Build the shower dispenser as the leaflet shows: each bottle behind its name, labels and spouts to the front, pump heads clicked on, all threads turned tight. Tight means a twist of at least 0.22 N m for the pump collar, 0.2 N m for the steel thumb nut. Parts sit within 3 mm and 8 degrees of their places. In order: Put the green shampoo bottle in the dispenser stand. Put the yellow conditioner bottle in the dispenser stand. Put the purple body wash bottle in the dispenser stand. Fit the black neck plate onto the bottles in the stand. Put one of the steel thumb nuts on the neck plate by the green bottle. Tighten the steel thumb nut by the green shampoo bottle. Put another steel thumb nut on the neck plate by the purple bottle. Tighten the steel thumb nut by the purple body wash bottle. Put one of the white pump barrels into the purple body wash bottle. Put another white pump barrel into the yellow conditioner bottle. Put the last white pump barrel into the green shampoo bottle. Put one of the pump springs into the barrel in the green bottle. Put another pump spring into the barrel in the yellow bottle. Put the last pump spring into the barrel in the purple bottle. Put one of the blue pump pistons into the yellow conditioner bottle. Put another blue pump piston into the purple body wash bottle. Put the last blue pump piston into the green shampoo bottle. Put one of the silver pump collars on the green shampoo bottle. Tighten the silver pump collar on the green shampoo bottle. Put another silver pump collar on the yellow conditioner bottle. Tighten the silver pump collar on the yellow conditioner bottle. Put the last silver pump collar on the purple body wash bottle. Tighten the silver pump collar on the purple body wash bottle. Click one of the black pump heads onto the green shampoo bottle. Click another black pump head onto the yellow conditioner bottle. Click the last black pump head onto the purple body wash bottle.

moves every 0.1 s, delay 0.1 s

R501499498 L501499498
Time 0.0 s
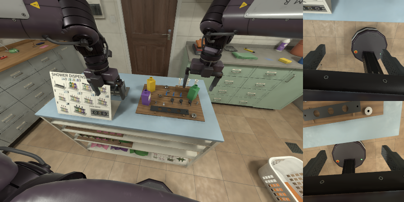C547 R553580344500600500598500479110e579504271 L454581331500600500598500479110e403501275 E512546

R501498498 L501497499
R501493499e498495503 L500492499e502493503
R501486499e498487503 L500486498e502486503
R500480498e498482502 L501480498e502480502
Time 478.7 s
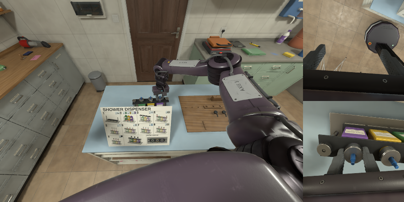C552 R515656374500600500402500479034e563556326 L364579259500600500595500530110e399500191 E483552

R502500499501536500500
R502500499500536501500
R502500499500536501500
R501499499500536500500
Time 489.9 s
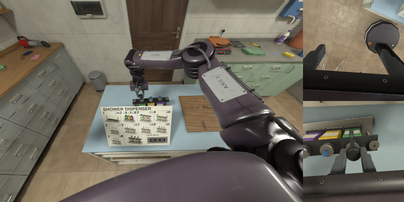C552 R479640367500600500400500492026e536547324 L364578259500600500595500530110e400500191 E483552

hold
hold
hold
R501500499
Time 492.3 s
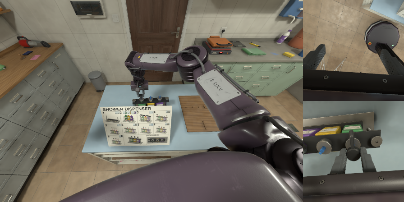C552 R480643371500600500400500492026e534550324 L364578259500600500595500530110e399500191 E483552

R502504498
R502508498
R502509499
R502510499
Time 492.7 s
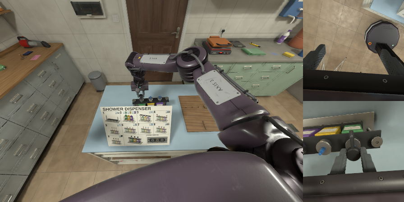C552 R480645371500600501400500492026e534551325 L364578259500600500595500530110e399500192 E483552

R502510498
R502510498
hold
R502506498
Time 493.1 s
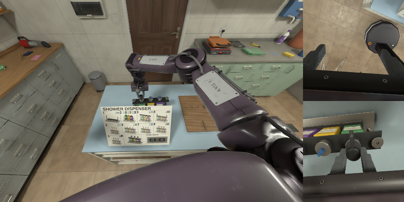C552 R480646371500600501400500492026e533551325 L364578259500600500595500530110e399500192 E483552

R502502498
R502498498
R502495499
R502493499
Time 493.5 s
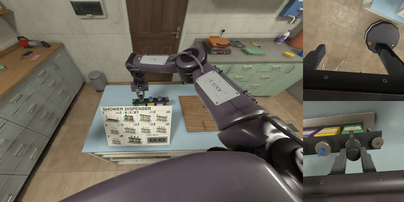C552 R480645371500600500400500492026e534550324 L364578259500600500595500530110e399500191 E483552

R502494498
hold
hold
hold
R501501498
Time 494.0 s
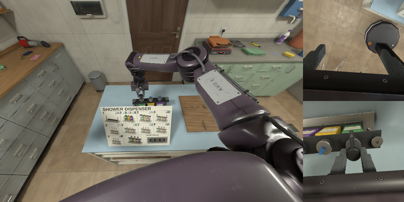C552 R480644371500600500400500492026e535550324 L364578259500600500595500530110e399500191 E483552

R501505498
R502505498
R502503499500500500511
R502502499500501500500
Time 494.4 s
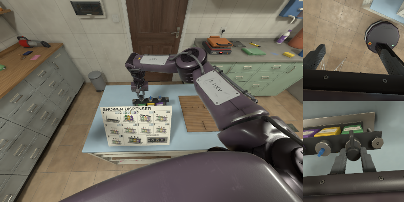C552 R480645371500600500400500492026e534551324 L364578259500600500595500530110e399500191 E483552

hold
R502501499
hold
hold
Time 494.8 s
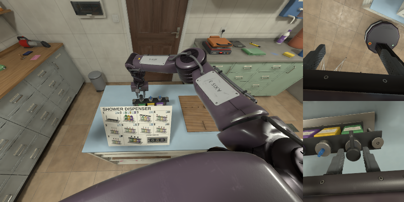C552 R480646371500600500400500493037e534551324 L364578259500600500595500530110e399500191 E483552

hold
hold
R502496498
R502489498
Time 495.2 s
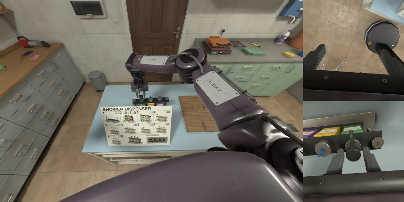C552 R480645371500600500400500493037e534551324 L364578259500600500595500530110e399500191 E483552

R502482499
R502481499
R502484498
R501491498
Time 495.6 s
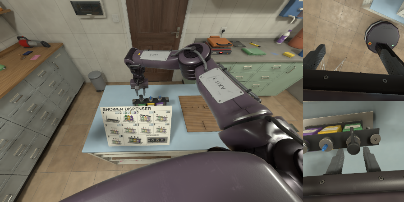C552 R480639371500600500400500493037e535548324 L364578259500600500595500530110e399500191 E483552

hold
hold
hold
hold
R503499499
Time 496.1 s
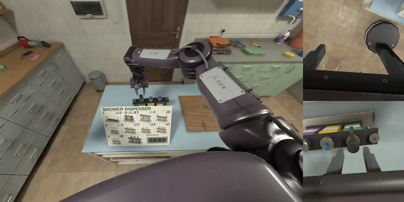C552 R480638371500600500400500493037e535547324 L364578259500600500595500530110e399500191 E483552

R504500499
R504500499
hold
hold
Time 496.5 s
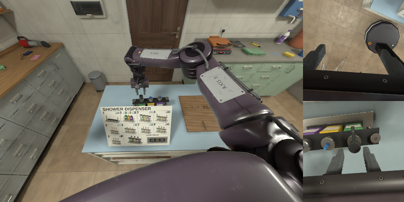C552 R481638371500600500400500493037e536547324 L364578259500600500595500530110e399500191 E483552

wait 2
B500499501
B499497502
B498496503
B498496504
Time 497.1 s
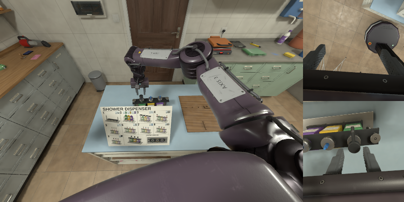C552 R481638371500600500400500493037e536547324 L364578259500600500595500530110e399500191 E483552

B498495504
B498493505
B498492506
B497492506
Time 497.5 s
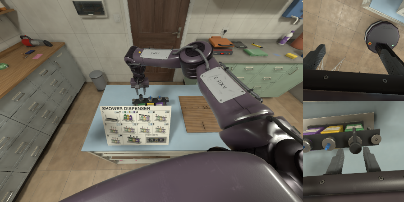C552 R481638371500600500400500493037e536547324 L364578259500600500595500530110e399500191 E483552

B497492506
B497491507
B497491508
B496490508
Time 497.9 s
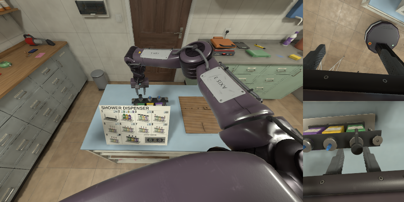C552 R481638371500600500400500493037e536547324 L364578259500600500595500530110e398500191 E483552

B496490508
B497490508
B497491507
B497491507
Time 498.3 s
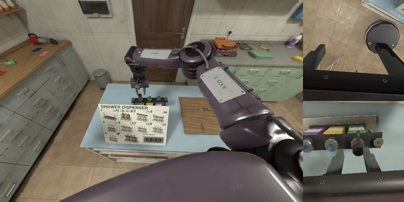C552 R481638371500600500400500493037e536547324 L364578259500600500595500530110e399500191 E483552

B497491507
B497491507
R502499498 B497492506
B497493506
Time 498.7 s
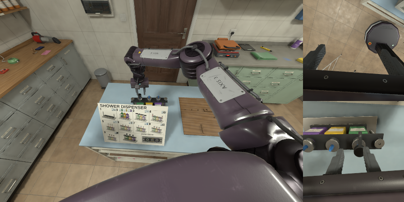C552 R481638371500600500400500493037e536547324 L364578259500600500595500530110e399500191 E483552

B497494505
B498495504
B499496503
B499497503
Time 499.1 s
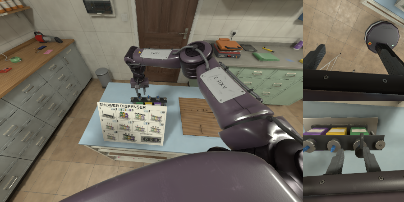C552 R481638371500600500400500493037e536547324 L364578259500600500595500530110e399500191 E483552

B499498502
hold
hold
B500499501
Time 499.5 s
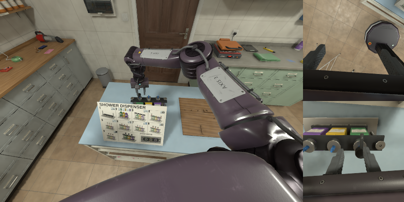C552 R481638371500600500400500493037e536547324 L364578259500600500595500530110e399500191 E483552

B499498502
B499497502
B499496502
B499496503
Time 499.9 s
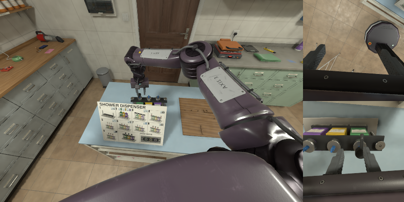C552 R481638371500600500400500493037e536546324 L364578259500600500595500530110e399500191 E483552

B498496504
B498495504
B498495504
B499496503
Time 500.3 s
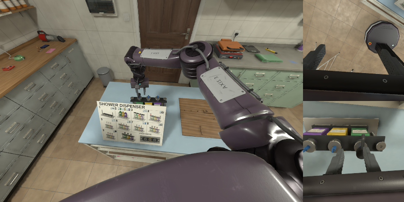C552 R481638371500600500400500493037e536546324 L364578259500600500595500530110e399500191 E483552

B499496503
B499497502
B499498502
hold
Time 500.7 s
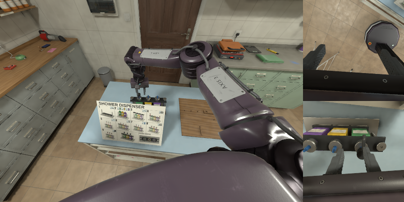C552 R481638371500600500400500493037e536547324 L364578259500600500595500530110e399500191 E483552

hold
hold
hold
hold
